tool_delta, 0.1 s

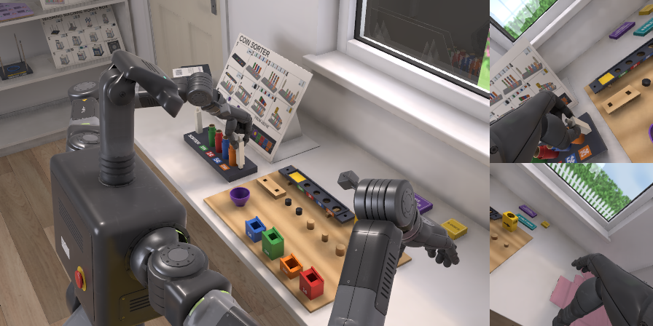R 269 712 740, 0 100 0, 85 0 53, 96, tips 15 -12 123, 21 106 124, 4 106 125, -13 107 122, -28 104 102. L -40 874 1432, 1 100 -3, -86 0 -52, 5, tips 16 -32 124, 16 -58 125, 7 -45 62, -10 -43 56, -22 -42 51. Base. Camera 985, -2 55 84, 100 3 0

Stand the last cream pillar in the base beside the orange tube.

L500501506500500500495t504470487i505527487m500500500r500501500l500500500 B500500500
